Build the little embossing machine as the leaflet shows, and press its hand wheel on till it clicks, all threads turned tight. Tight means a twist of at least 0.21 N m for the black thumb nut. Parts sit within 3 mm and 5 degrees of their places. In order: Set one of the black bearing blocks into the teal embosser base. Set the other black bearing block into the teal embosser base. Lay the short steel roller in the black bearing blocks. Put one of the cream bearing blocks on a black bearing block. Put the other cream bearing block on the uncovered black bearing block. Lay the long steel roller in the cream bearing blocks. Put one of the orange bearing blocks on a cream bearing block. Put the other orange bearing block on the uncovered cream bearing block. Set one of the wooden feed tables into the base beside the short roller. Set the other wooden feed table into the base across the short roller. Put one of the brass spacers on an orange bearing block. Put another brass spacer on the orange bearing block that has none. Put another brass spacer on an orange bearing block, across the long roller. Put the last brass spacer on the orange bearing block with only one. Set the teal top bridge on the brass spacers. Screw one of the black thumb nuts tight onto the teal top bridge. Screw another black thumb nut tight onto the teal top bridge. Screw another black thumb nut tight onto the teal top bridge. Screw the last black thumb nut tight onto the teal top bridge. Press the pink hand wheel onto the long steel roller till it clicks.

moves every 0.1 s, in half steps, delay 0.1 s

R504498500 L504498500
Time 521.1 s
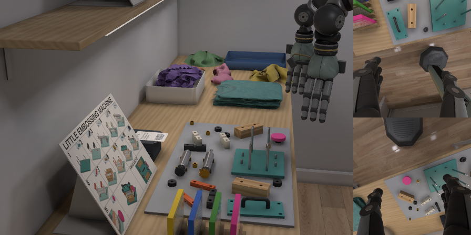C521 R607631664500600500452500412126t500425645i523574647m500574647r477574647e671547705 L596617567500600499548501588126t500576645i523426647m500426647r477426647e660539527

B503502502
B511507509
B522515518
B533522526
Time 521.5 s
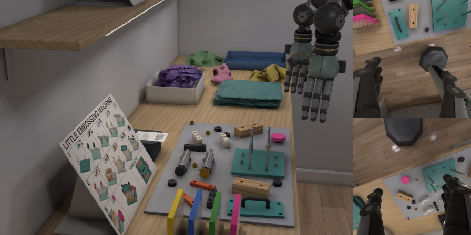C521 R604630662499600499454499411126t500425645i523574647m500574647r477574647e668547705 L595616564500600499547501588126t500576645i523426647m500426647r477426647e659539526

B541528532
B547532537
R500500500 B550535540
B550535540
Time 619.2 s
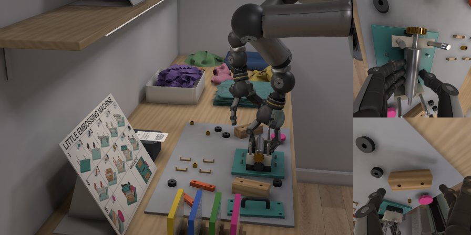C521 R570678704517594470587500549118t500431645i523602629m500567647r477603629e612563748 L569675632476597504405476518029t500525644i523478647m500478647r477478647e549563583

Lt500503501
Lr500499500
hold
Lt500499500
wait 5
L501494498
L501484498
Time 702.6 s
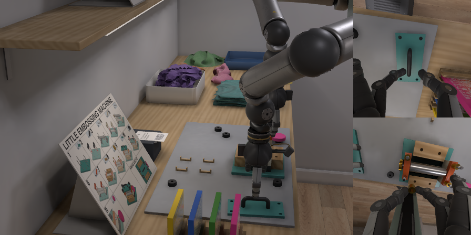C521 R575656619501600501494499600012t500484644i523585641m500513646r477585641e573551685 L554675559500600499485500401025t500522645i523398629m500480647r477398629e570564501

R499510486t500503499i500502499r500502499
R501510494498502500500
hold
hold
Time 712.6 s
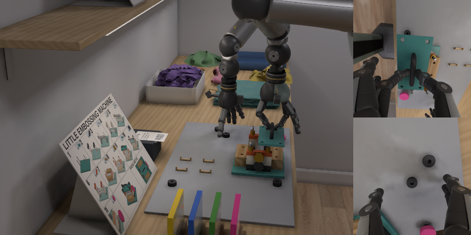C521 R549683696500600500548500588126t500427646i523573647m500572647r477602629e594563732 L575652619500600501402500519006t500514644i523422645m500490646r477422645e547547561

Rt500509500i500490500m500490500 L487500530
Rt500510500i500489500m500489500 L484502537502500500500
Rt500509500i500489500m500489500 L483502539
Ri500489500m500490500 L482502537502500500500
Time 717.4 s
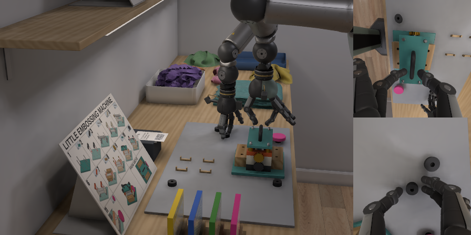C521 R548689696500600500548500588040t500471645i523528646m500528647r477603629e594568731 L569652632502600502402502520021t500520645i523400632m500482647r477400632e547549569

Rt500501500i500499500m500498500 L502498500
R501500498t500505500i500495500m500495500
Rt500508500i500492500m500492500
Rt500511500i500489500m500490500
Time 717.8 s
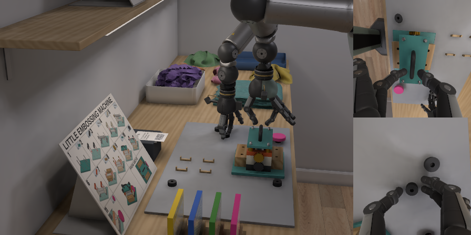C521 R548689696500600500548500587037t500472645i523527646m500526647r477603629e594569731 L569652633502600502402502520021t500520645i523401632m500482647r477400632e547549570

Rt500503500i500498500m500498500r500499501
Rt500507498i500495498m500494498r500496504
Rt500510496i500494497m500491497r500494505
Ri500493498r500494505
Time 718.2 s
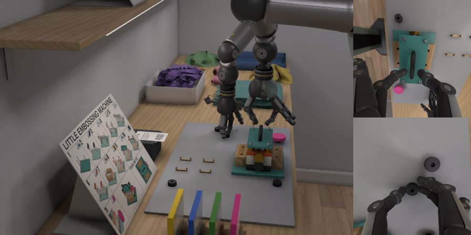C521 R548689696500600500548500588025t500478645i523519646m500521647r477602630e593569731 L569652633502600502402502520021t500520645i523401632m500482647r477400632e547549570

Rt500510497i500494499m500490497r500492506
R503500497m500489497r500495504
Rm500488497r500496502
R502502500
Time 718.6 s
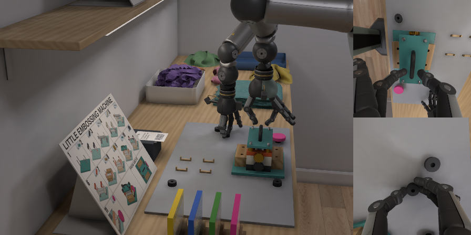C521 R548690696500600500548500587022t500481644i523512644m500521646r477590639e593569731 L569652633502600502402502520021t500520645i523401632m500482647r477400632e547549570

R502502500i500499500m500487497
hold
hold
R502490500 L503490487500498500500
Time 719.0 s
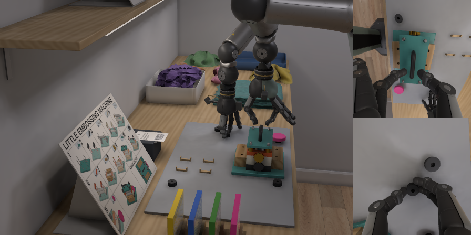C521 R548689696500600500548500588022t500481644i523511644m500521647r477585642e593569731 L569652632502600502402502520021t500520645i523401632m500482647r477400632e547549570

R502476500500498500500 L508482471500496500500
R501470498500494500500t500509497m500486495r500504497 L517480442500494502500e499480453
R503468495500486500500 L524484412500492502500
R506450492500470500500 L527496395500488500500
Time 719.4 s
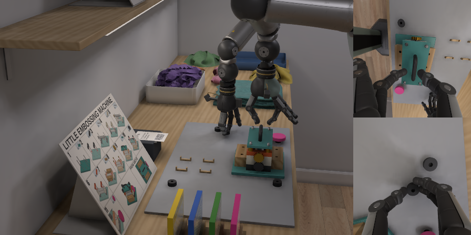C521 R548686696500600500547500588022t500481644i523511644m500521647r477584643e594566732 L570650627501600502402501518021t500520645i523401632m500482647r477400632e547547564

R507430488500454500500 L527514395498488500500
R511416477500440500500 L524540410498488500500
R517416467500432500500 L521562431498488500500
R519434460500434498500 L514576454498490500500e500556473
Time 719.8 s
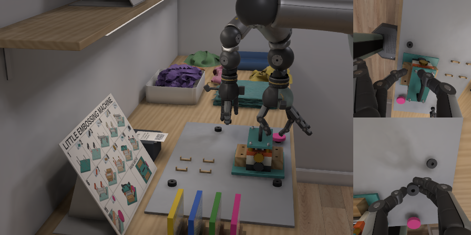C521 R549672694500600500516500599022t500481644i523511644m500521647r477584643e595556734 L576653605501600501400501509021t500520645i523401632m500482647r477400632e548549546

R524450455501434498500 L509584469498490500500e501560485
R528466444500432500500 L506582482500492502500e502560491
R535476430500426500500 L505578488500492502500
R540484417500424498500 L503560493
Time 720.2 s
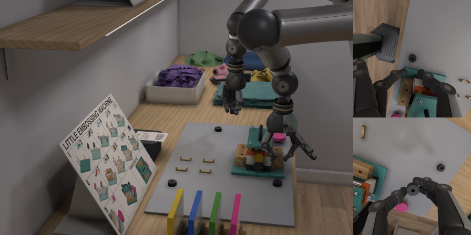C521 R554661684500600500466500594022t500481644i523511644m500521647r477584643e594547731 L578671598500600500400500501021t500520645i523401632m500482647r477400632e548562542

R543492412500426498500e462484445 L503542497500496500500
R538498425500430500500e467486448 L502526500
R531500441500436500500 L502516501
R524500453498456499500 L502506500
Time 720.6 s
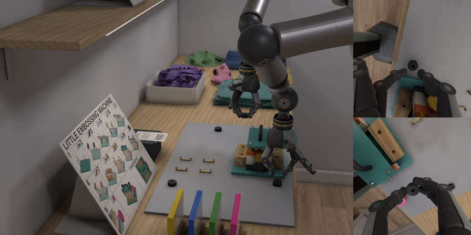C521 R562659666500600501421499561022t500481644i523511644m500521647r477584643e587543721 L578681597500600500400500498021t500520645i523401632m500482647r477400632e549570543

R519498460498476499500 L502500501
R517498467500490500500
R514498474
R512498481
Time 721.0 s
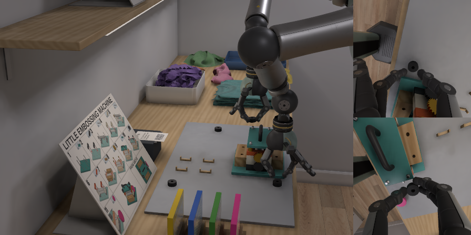C521 R566659657500600500409500541022t500481644i523511644m500521647r477584643e583542714 L578682597500600500400500498021t500520645i523401632m500482647r477400632e549571543

R509500488
R505500495
hold
Rt500508498i500499500m500485495
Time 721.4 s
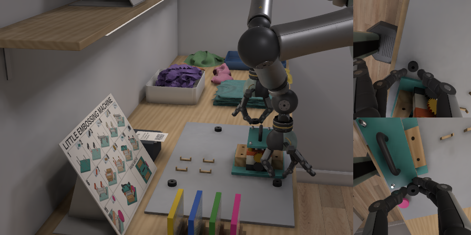C521 R568659654500600500409500541022t500481644i523511644m500521647r477584643e582543712 L578682597500600500400500498021t500520645i523401632m500482647r477400632e549571543

hold
hold
hold
hold
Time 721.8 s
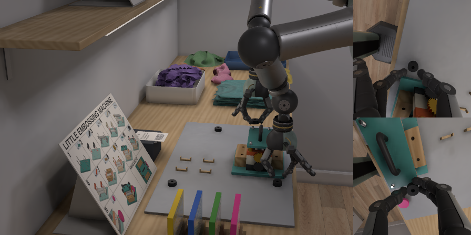C521 R568659654500600500409500541022t500481644i523510644m500521647r477584643e582543712 L578682597500600500400500498021t500520645i523401632m500482647r477400632e549571543

R502500501
L502500501
hold
L502498501
R504498501
Li500498498m500499500
Lt500508503i500501501m500492502
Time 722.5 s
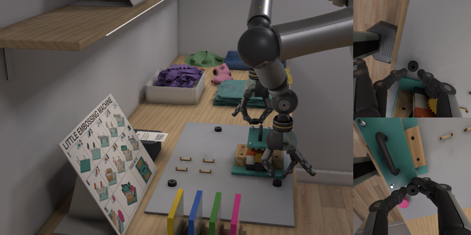C521 R568659654500600500409500541022t500481645i523510644m500521647r477584643e582543712 L578682597500600500400500498021t500520645i523401632m500482647r477400632e549571543

Lt500526506i500509506m500474505
Lt500541504i500518511m500456503
Lt500546499i500519511m500454498
Lt500534496i500516508m500467495
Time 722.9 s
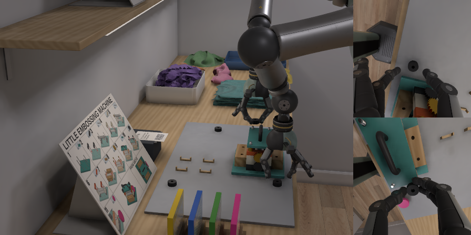C521 R568659654500600500409500541022t500481645i523510644m500521647r477584643e582543712 L578682597500600500400500498063t500540650i523410639m500459652r477400632e549571543

Lt500520495
Lt500511496
hold
Lt500502498i500502500m500501499r500497497
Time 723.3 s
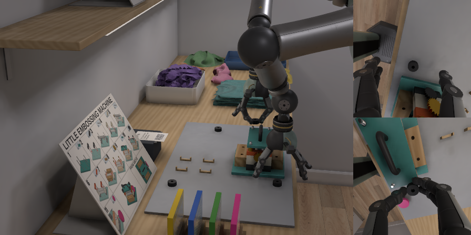C521 R568659654500600500409500541022t500481645i523510644m500521647r477584643e582543712 L578682597500600500400500498126t500571647i523425646m500427648r477400632e549571543

R500500498 Lt500497499i500506500m500505499
R499500494t500509497m500484494 Lt500493499i500509500m500508499
R498502492 Lt500491500i500510500m500510500r500497497
R496502493 Lt500490500i500510500m500510500
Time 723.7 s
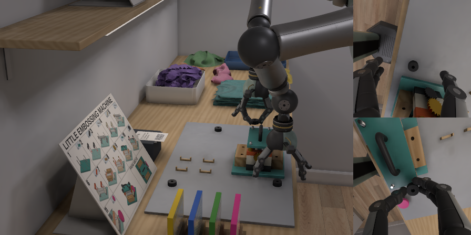C521 R568659654500600500409500541022t500481645i523510644m500521647r477584643e582543712 L578682597500600500400500498121t500571645i523432647m500432647r477401632e549571543

R496502493 Lt500491500i500510500m500510500
R496500493 Lt500493500i500511500m500511500
R499502494 Lt500494500i500511500m500511500
R499504496 Lt500494499i500511500m500512500
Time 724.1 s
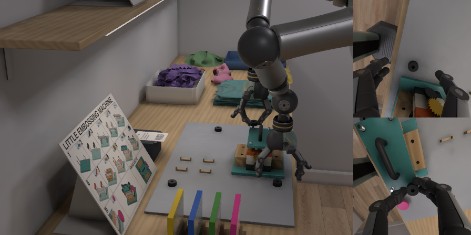C521 R566660652500600500409500541022t500481645i523510644m500520647r477584643e581544710 L578682597500600500400500498098t500560646i523444647m500444647r477401633e549571543

R500506498 Lt500493499i500511500m500512500
R502508500 Lt500492499i500511500m500512500
R502506500 Lt500491500i500511500m500511500
R502506500 Lt500491500i500511500m500511500
